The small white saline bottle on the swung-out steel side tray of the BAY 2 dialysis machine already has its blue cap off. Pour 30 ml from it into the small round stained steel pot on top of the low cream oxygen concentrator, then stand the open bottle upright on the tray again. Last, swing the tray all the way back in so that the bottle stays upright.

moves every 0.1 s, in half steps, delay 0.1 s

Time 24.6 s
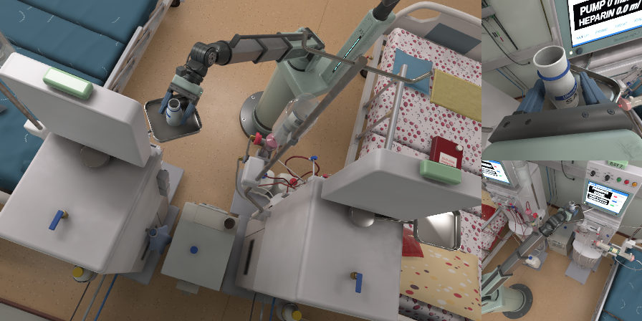C569 R492755366461540417410503544068e531746426

R503498508504500498500
R508496518510500498500
R516490533518498495500
R521488545525498490460
R524486555532498488460
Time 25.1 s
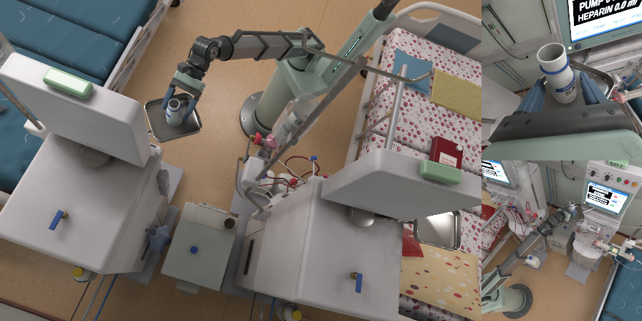C569 R495754372463551422410502544068e532739430

R521488561535496488460
R511492560535494488500
R502496558535492488500
R492504554536490486460
R485508551533490486460
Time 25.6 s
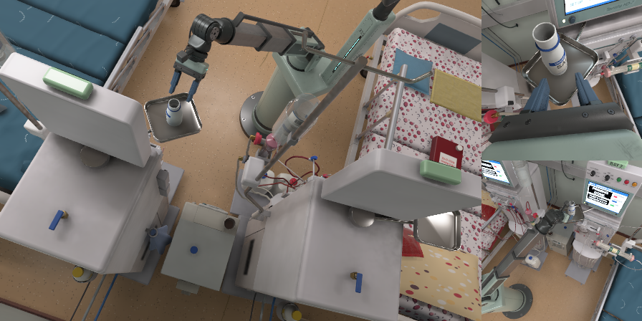C569 R498752386473574438408499539047e530726433

R479508548533488486460
R478510550535488488466
R478518547535488488500
R481528540530488489500
R490544521519492493500
